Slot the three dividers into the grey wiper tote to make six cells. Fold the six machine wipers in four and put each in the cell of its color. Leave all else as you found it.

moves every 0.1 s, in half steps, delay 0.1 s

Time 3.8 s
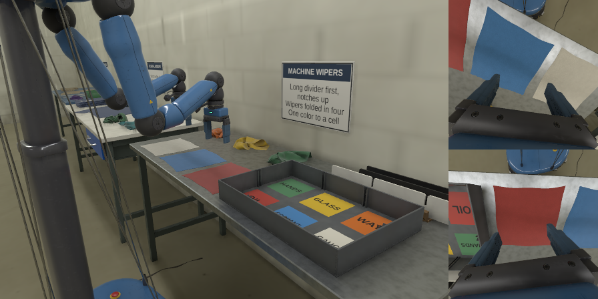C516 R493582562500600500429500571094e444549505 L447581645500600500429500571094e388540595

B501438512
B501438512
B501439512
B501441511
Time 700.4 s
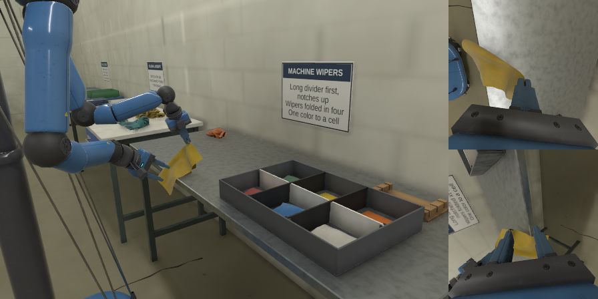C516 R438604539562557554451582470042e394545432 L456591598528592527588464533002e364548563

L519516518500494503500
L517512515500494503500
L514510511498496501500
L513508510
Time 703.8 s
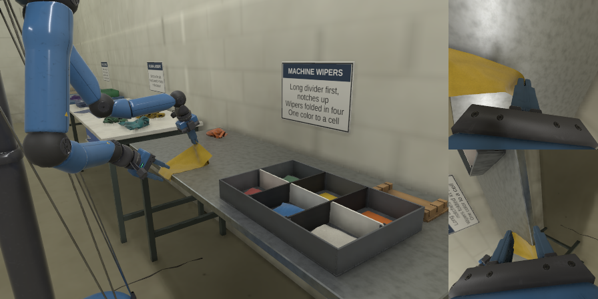C516 R438604539562557554451582470042e394545432 L460599626525594524580466549002e375542575

L501500504
hold
hold
hold
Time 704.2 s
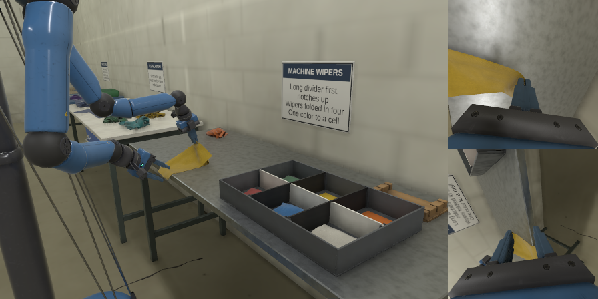C516 R438604539562557554451582470042e394545432 L460599628525594524580466550002e375542575

hold
hold
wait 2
L501506502498500501500
L504514505
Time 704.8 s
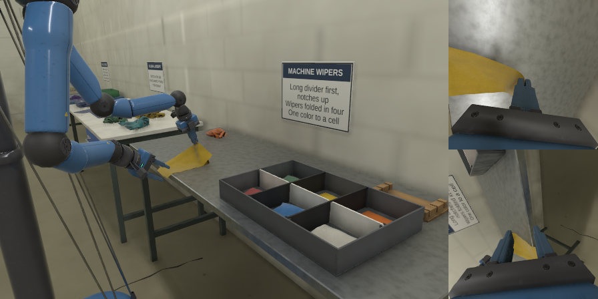C516 R438604539562557554451582470042e394545432 L460600628524594524580466550002e376542576

L508522507498500501500
L509528508498500501500
L510528510497500503500
L510530510
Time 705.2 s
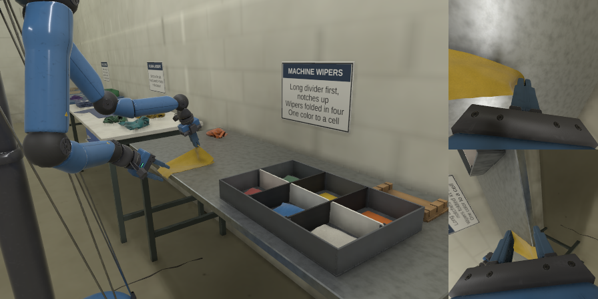C516 R438604539562557554451582470042e394545432 L462605629523594523580468550002e378540577

L510530510500500503500
L509528508498500504500
L508522507
L505516503
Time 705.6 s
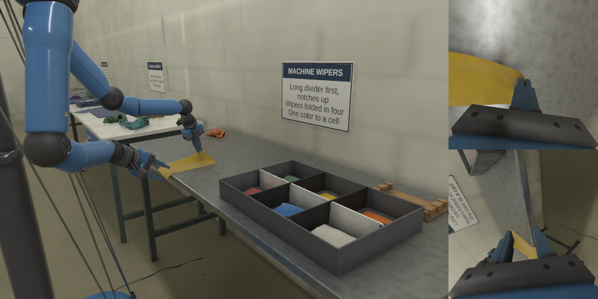C516 R438604539562557554451582470042e394545432 L464612632521595521581471551002e385536581

L501508502
hold
hold
hold
R500500500500500500508 L500500500500500500540
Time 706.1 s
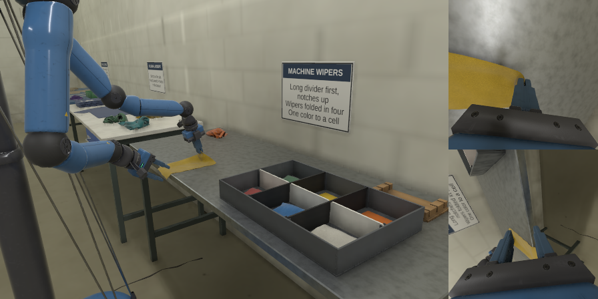C516 R438604539562557554451582470042e394545432 L465613632521595521581471551002e385535581

L500500500500500500540
L500500500500500500540
L500500500500500500540
L500498500500498500538
hold
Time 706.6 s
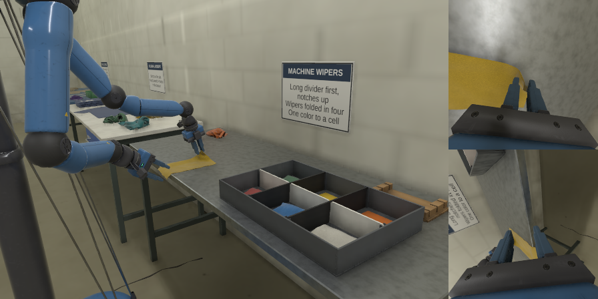C516 R438604539562557554451582470042e394545432 L465613632521595521581471551026e385535581

hold
L499500498
hold
L500500500
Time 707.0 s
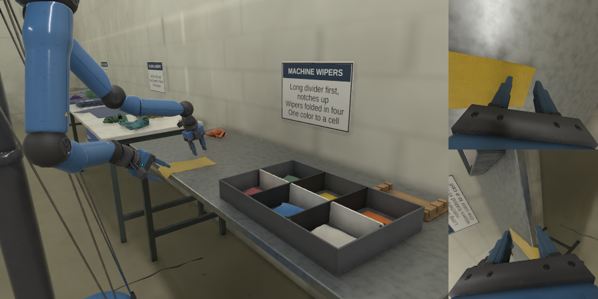C516 R438604539562557554451582470050e394545432 L465613632521595522581471551050e385535581

L500498500
L499490498
L497482497
L497474493503500497500
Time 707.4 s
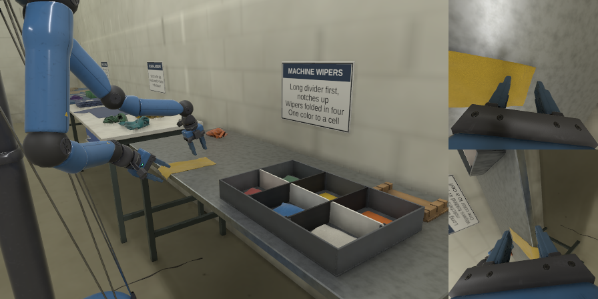C516 R438604539562557554451582470050e394545432 L465611631521595522581471551050e384536581

R500500503 L493468488503500495500
R499502506500500497500 L486464480504502492500
R502502509 L482464471503502487500
R502502512500502497500 L477468462502502483500
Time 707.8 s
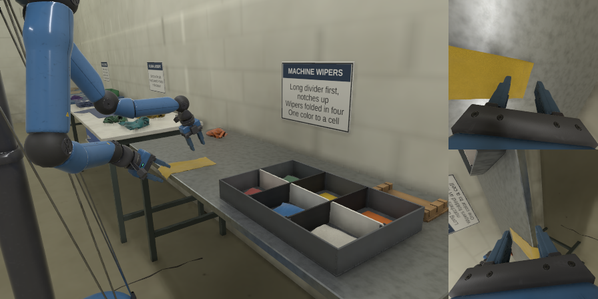C516 R438605540563556554452582470050e394545433 L462604627527593524579464550050e376542575

R501504514500502497500 L473472457502502483500
R503504516500502497500 L471476454502502483500
R503504516500502497500 L471476451502502483500
R503504516 L471478451503502482500
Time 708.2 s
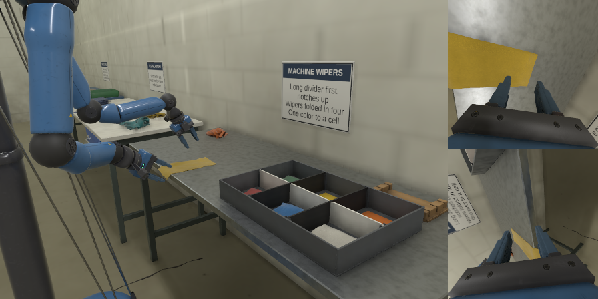C516 R439606543565554553453584471050e395546437 L456598617540588525574453548050e361548567

R504504515500500497500 L472478453503502482500
R503504513502502496500 L472482453502502483500
R501504514500502497500 L471490454502502483500
R501504514 L471502454503504482500
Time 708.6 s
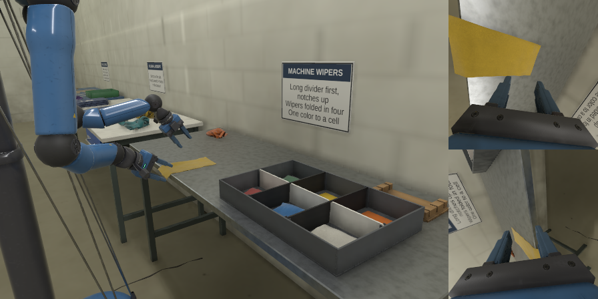C516 R439607546566553553455585472050e395547440 L450594608550583526569444546050e350550561

R503504516 L471510454505506483500
R503504513 L471518454505506483500
R502504512 L472524456506506482500
R502504512 L470526457507506484500
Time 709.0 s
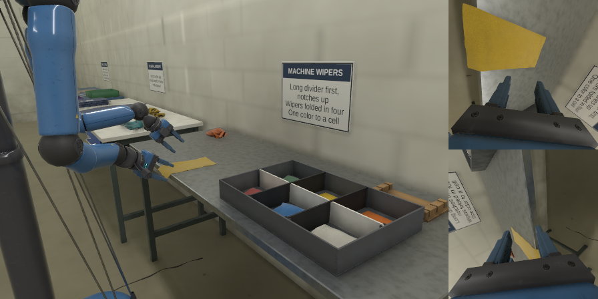C516 R440608550567553553455585472050e396548444 L443597597563573527561432541050e331550553

R503502513 L471526454506506485500
R503502513 L471526454506506485500
R502504512 L469526456505506483500
R502504512 L469526456505506483500
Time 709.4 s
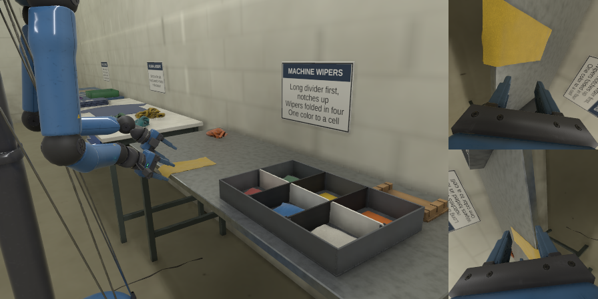C516 R441609552566553553455585472050e396549447 L436603587572564527554424535050e318548550

R503504513 L470526457506506485500
R503502510 L474522462507506487500
R502502509 L479518468504504489500
L485512476502504490500
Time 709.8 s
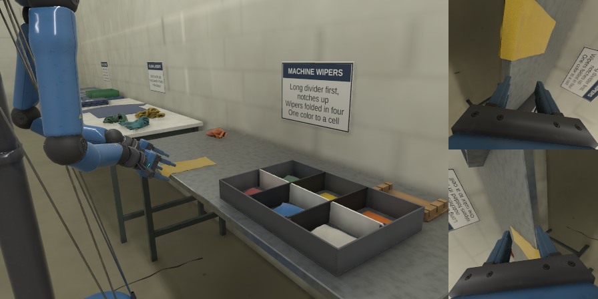C516 R441609554567553553455585472050e396549449 L431608579579555527548417529050e312546551

R501502504 L490510482
hold
L497502497502500499500
hold
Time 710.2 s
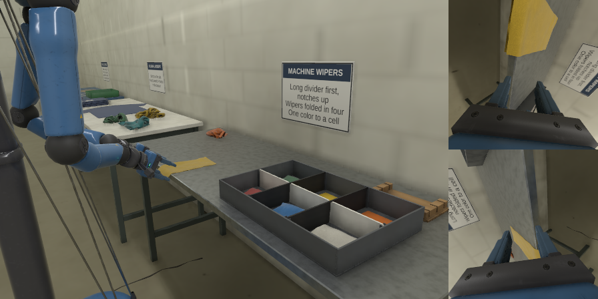C516 R441610555566553553455585472050e396550450 L429609576581552526545415528050e309545553

L500500500
hold
B500506500
B499516500
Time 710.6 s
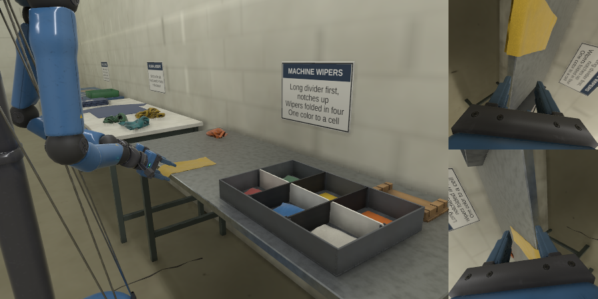C516 R441610556566553553455585472050e396550451 L428609576581552526545415527050e308545554

B498528500
B497537500
B497543500
R495498507 B497545501
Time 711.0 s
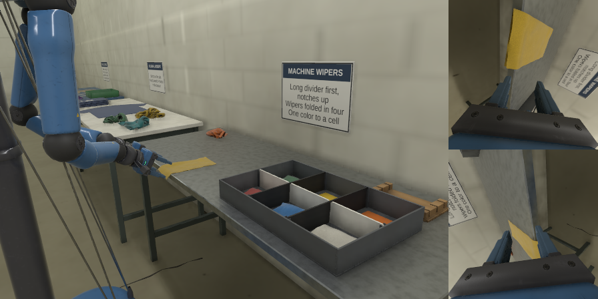C516 R434610566566553553455585472050e390550459 L421609586581552526545415527050e303545562

B497543501
B498538500
B498530500
B499521500
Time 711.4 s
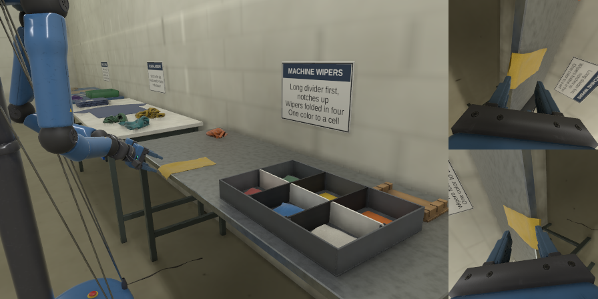C516 R423609582567553553455585472050e379550475 L410609603581552526545415528050e291545578

B499510500
hold
hold
hold
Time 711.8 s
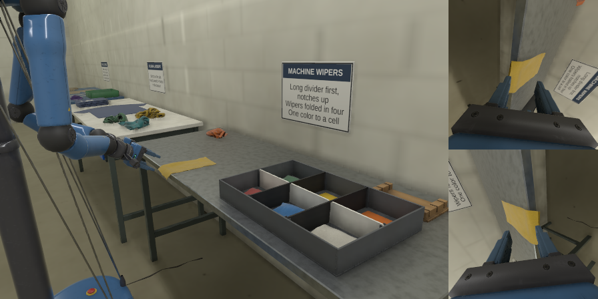C516 R420609585566553553455585472050e375550479 L408609605581552526545415528050e288545582

hold
hold
hold
hold
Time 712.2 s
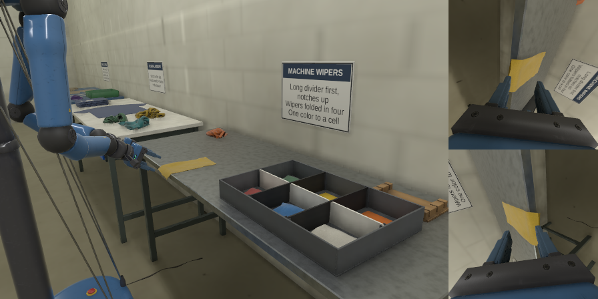C516 R421609585566553553455585472050e375550479 L408609605581552526545415528050e288545582

hold
hold
R502504499502500499500 L503504500502500499500
R501510502503500495500 L503510503503500495500
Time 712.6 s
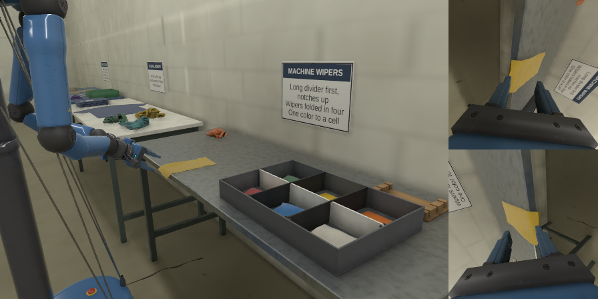C516 R421610584567552553455585472050e375550479 L408610605582551527545415527050e288545582

R504516505504500492500 L502516506507498492500
R504520505505500491500 L504520505505498491500
R505520503507500489500 L504520505505500491500
R506518501505500491500 L503520503507500492500
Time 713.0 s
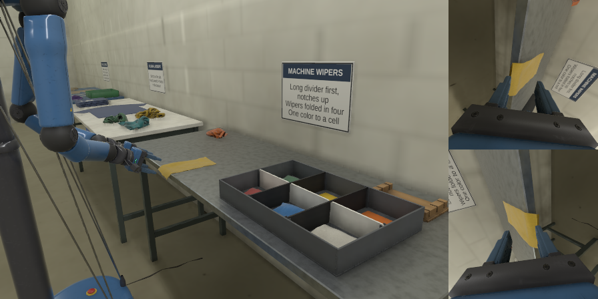C516 R422614585570545555462589476050e376550482 L409614607584545529539411524050e291546583

R504518502507500492500 L504518502507500492500
R504520502507500492500 L504520502505500491500
R505522503507500489500 L504522502507500489500
R505524503507502489500 L505522503507500489500
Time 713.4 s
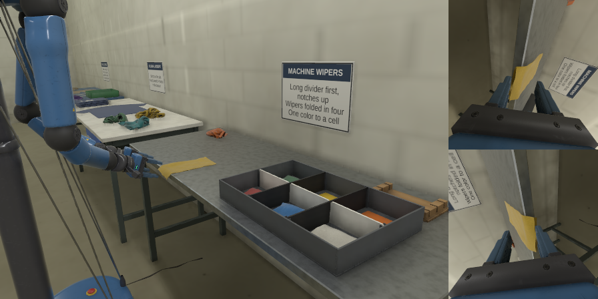C516 R423618586573537557468593480050e376550487 L410619607587537531533407519050e296547584

R505524503507502489500 L508522504506500488500
R507520505507500489500 L509520505506500488500
R511518507505500491500 L509518505507500489500
R515516509504500492500 L513516507507500492500
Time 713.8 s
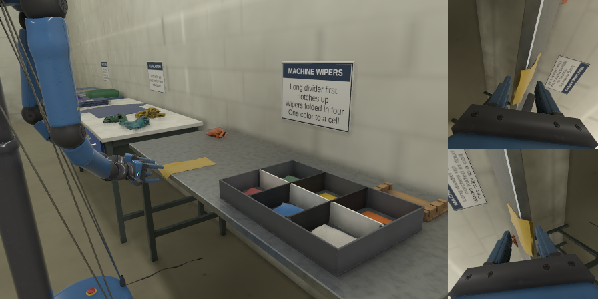C516 R424623587576528558476596485050e377551496 L411623608590528533524404515050e303549584

R516514510503500495500 L518512509503500495500
R519510510502500496500 L520508512502500496500
R520506512502500496500 L521506514
R521502514 L521502514502500499500
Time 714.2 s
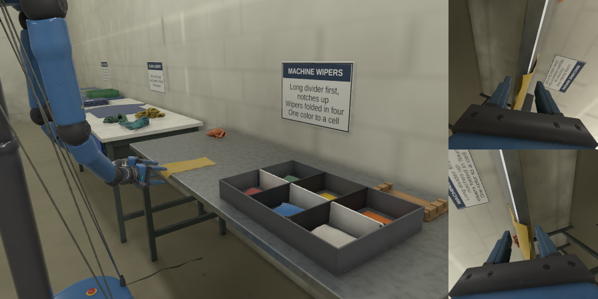C516 R428625590577524559480597488050e378550504 L416625610591524533521403513050e311550584

R520498512 L519498513
R515490509 L513490510
R509482505 L509484505
R504476502 L504478502
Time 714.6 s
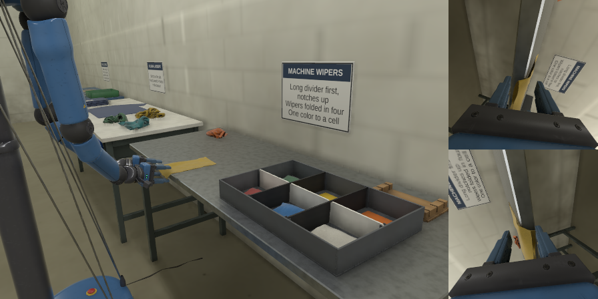C516 R432624592577524559480597487050e378550504 L419624613591524533521403512050e313550584

R500476500 L500476500
R499480498 L499480498
R500486500 L500486500
L500492500
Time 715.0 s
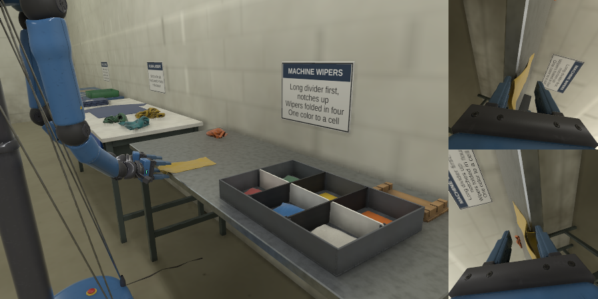C516 R432619592577524559479597488050e377551500 L419619613591524533521403512050e309550584

R500498500
hold
R500498500 L500500500
hold
R496498498 L500498500
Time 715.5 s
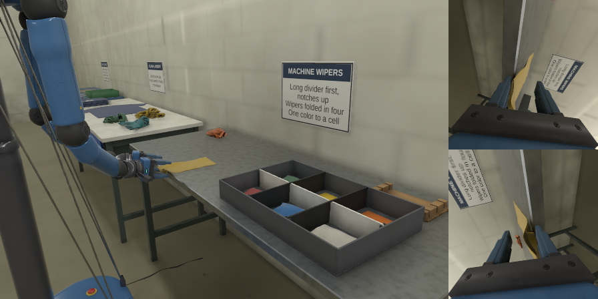C516 R432619592577524559480597487050e377551499 L419619613591524533521403512050e309550584

R495498497 L498496501
R491496495 L498496501
R488496494 L497494500
R489496496 L497494500
